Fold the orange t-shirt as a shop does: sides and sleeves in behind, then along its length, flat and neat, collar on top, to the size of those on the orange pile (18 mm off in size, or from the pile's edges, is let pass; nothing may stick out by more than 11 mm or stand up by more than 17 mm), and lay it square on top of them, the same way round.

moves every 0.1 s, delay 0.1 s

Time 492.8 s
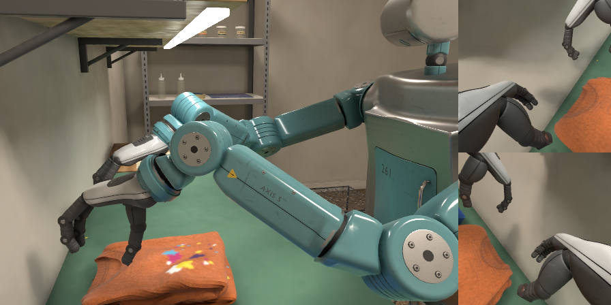C514 R451569421477597489412475459059t515510624i521584626m504584625e526553491 L457569370474597504596526489060t515491625i521416625m504416625e555560346

R496491510501500498500 L507493493499495496500
R497494507501500498500 L505495495499496498500
hold
hold
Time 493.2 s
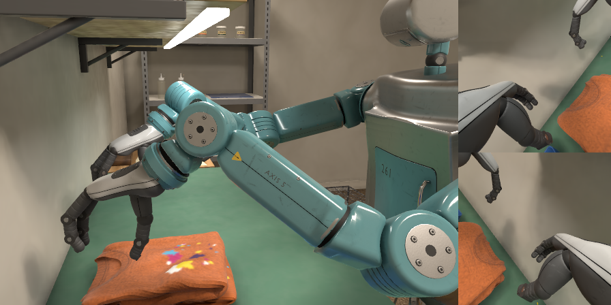C514 R450565425481598491411479458059t515510624i521584626m504584625e525549491 L460566367479598501598521495060t515491625i521416625m504416625e554558345

hold
R500501499
R499503494499500501500
R499505488499500503500
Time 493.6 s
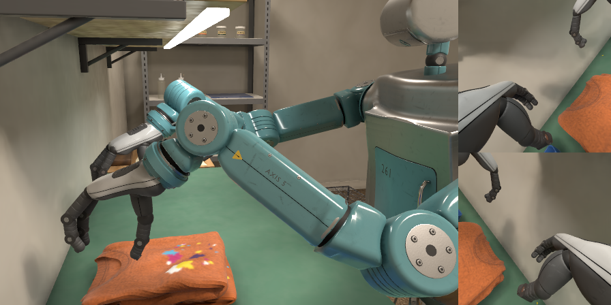C514 R450565425481598491412479458059t515510624i521584626m504584625e524549491 L460566367479598501598521496060t515491625i521416625m504416625e554558345

R499507484498500504500
R499508482498500505500
R499509481497500505500
R499509481497500505500
